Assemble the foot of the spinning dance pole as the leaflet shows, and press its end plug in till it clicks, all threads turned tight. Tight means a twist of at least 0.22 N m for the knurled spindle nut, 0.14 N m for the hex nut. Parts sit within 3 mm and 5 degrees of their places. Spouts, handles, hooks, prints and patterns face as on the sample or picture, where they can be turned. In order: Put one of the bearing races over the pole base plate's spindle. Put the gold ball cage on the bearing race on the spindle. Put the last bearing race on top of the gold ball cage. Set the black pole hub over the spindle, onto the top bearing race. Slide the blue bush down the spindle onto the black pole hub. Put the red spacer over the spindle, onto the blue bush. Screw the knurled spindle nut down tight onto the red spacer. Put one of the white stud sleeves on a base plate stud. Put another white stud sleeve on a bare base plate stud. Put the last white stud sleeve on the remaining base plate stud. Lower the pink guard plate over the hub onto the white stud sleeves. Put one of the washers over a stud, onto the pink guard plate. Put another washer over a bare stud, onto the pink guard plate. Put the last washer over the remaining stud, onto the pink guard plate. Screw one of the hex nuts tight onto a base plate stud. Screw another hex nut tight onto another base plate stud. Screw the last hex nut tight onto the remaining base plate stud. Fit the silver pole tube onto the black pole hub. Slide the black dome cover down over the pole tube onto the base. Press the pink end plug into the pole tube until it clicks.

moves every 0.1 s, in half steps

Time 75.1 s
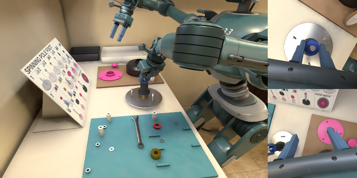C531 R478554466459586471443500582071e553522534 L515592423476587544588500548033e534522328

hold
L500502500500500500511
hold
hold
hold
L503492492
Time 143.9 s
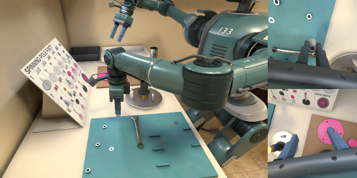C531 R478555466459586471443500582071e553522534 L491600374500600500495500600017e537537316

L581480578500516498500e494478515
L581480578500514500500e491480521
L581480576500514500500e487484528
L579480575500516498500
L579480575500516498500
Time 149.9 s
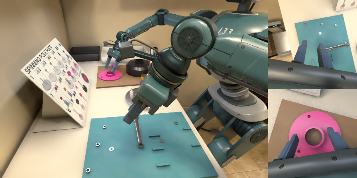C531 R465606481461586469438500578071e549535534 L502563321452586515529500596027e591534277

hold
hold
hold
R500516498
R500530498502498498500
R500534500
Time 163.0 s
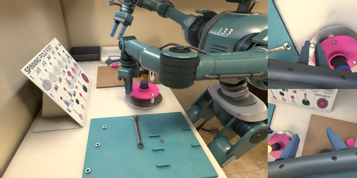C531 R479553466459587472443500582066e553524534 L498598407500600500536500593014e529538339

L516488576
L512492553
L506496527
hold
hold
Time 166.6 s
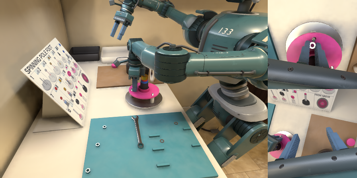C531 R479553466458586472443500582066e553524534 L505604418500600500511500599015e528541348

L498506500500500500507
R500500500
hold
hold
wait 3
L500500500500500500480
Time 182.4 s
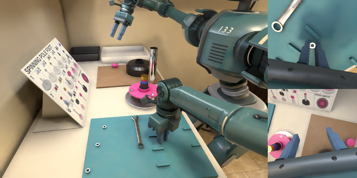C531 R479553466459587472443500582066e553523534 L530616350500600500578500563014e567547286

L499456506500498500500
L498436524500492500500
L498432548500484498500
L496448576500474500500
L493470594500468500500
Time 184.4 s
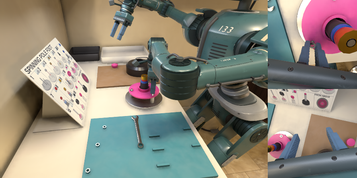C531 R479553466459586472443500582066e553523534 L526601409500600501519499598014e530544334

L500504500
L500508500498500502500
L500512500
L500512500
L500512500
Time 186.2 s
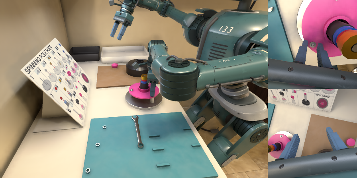C531 R479553466459587472443500582066e553523534 L525602408500600500519500598024e530545335

L462470470500496500500
L437488450500494498500
L421502435500492498500
L420506433500492500500
L420508433500490502500
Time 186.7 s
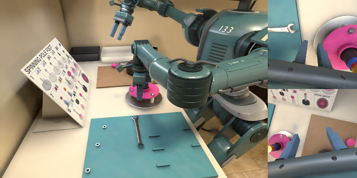C531 R479553466459586472443500582066e553523534 L508601394500600500513500599024e533543325

L418508432500492500500
L418508432500492500500
L419508435500492500500
L419508435500492502500
L419510435500492502500
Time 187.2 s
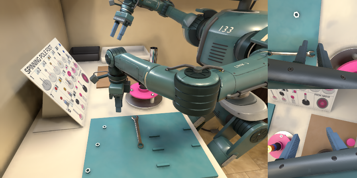C531 R479553466459586472443500582066e553523534 L487603376500600500506500600024e535544320

L421514435500492502500
L430522442500492500500
L453532462
L478538484
L494526497
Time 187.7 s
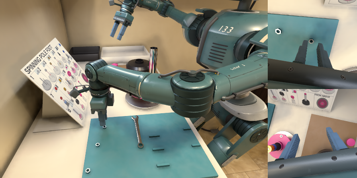C531 R479553466459587472443500582066e553523534 L475610366501600500502500600024e535547323

hold
hold
hold
L500500500
L500502500500502500500
L500508498500508500500
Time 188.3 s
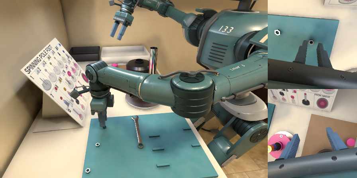C531 R479553466459587472443500582066e553523534 L475611366500600500503500600024e535547323

L502514498500516500500
L503518496500522500500
L502520498500520500500
L500520498500512500500
L500516500
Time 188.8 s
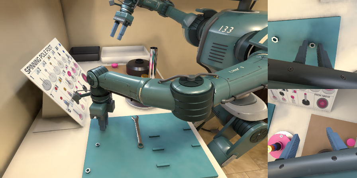C531 R479553466459587472443500582066e553523534 L475615365500600500517500599024e535549322

hold
hold
L500500500500500500476
hold
hold
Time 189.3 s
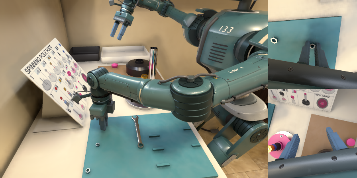C531 R479553466459587472443500582066e553523534 L475616365500600500517500599013e535550323

hold
hold
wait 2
L502480502
L505462509500496500500
L514456529500486500500
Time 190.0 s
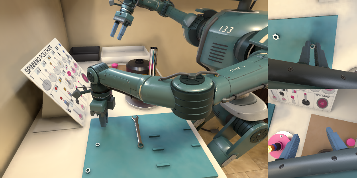C531 R479553466459587472443500582066e553523534 L476611367500600500515500599012e535548322

L524466550500476500500
L534476566500468500500
L535480570500466500500
L535482570500466500500
L535482572500466500500
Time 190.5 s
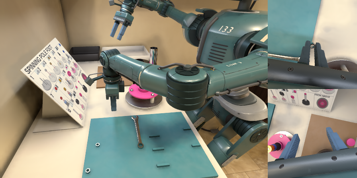C531 R479553466459587472443500582066e553523534 L484605384500600500486500599012e533545327

L535482572500464500500
L535482570500464500500
L535482570500466500500
L535484570502466500500
L535482570502466500500
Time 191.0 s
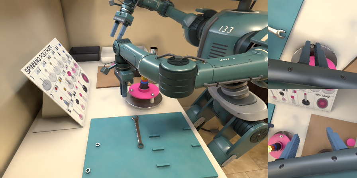C531 R479553466459587472443500582066e553523534 L492601401500600500459500591012e530544337

L535482570500466500500
L534482568500466500500
L532486564500468500500
L525488548502476500500
L517492533502484500500e499492522
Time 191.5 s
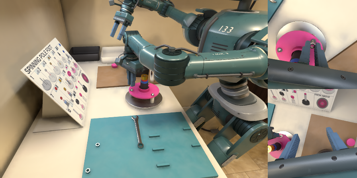C531 R479553466459587472443500582066e553523534 L501596418499600500435500576012e528542348

L508496515e498490514
hold
hold
L498498500500500500500
L500502498
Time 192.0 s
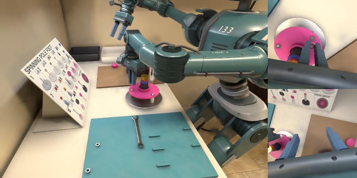C531 R479553466459586472443500582066e553523534 L501596419500600500433500574012e528541350

L496516497
L495528495
L494528497
L498522498
L500516500
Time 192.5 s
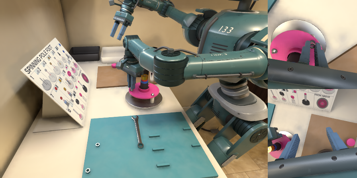C531 R479553466459587472443500582066e553523534 L501602419500600500433500574012e528544350

L500512500
L500508500
hold
hold
L500494500
L500476500
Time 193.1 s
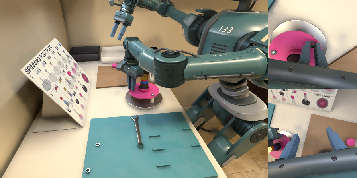C531 R479553466459587472443500582066e553523534 L501603419500600500433500574012e528544350

L502462502500500500500
L503448505
L501452506
hold
L500504500
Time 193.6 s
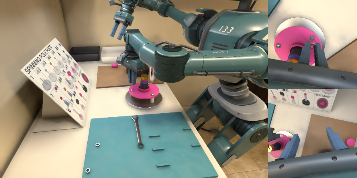C531 R479553466459586472443500582066e553523534 L501596419500600500433500574012e528541350

hold
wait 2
L500502500
hold
L500502500
hold
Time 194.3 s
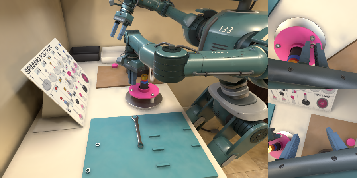C531 R479553466459587472443500582066e553523534 L501596419500600500433500574012e528541350

hold
hold
L498514498
L495526493
L495528493
L499520496
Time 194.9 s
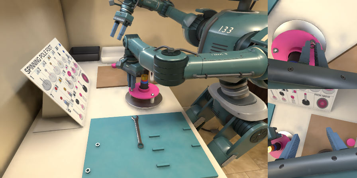C531 R479553466459587472443500582066e553523534 L501601418500600500433500574012e528543349

L500516500
L500512500
L500508500
hold
hold
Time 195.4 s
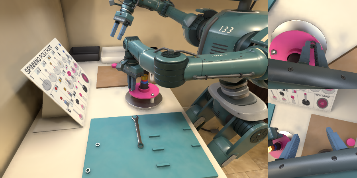C531 R479553466459586472443500582066e553523534 L501603418500600500433500574012e528544349

L498504500498548500500
L498502500498596500500
L498502500498620500500
L498502500500622500500
L498502500498624500500
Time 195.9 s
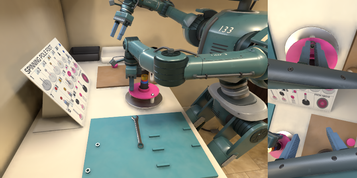C531 R479553466459586472443500582066e553523534 L501603419500600500514500599012e528544349

L498502500498624500500
L498502500498622500500
L498502500500622500500
L498502500500624500500
L498502500498624500500
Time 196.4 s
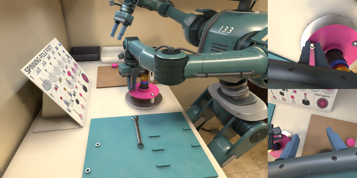C531 R479553466458586472443500582066e553523534 L501603419500600500595500532012e528543350

L498502500498622500500
L500502500498622500500
L500502500500622500500
L500502500500624500500
L500502500498624500500
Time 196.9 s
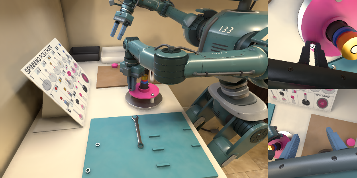C531 R479553466459586472443500582066e553523534 L501603419500600500572500430012e528542349

L500502500498624500500
L500502500498622500500
L500502500498622500500
L500502500498624500500
L500502500498624500500
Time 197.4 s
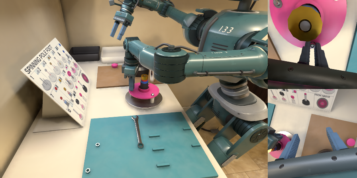C531 R479553466459586472443500582066e553523534 L501603419500600500471500404012e528542349

L500502500498624500500
L500502498498614500500
L500502500498574500500
L500502500498522500510
L500502500498458500509
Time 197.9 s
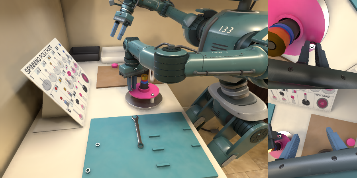C531 R479553466459587472443500582066e553523534 L501603418500600500421500439019e528541349

L500500500500408500500
L500500500500382500500
L500500502502378500500
L500500502502378502500
L500498500500378502500
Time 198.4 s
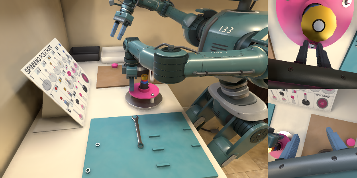C531 R479553466459587472443500582066e553523534 L501603419500600500513500401021e528542350

L500498500500378500500
L500500502502378500500
L500500500502378500500
L500500500502378500500
L500500500500378500500
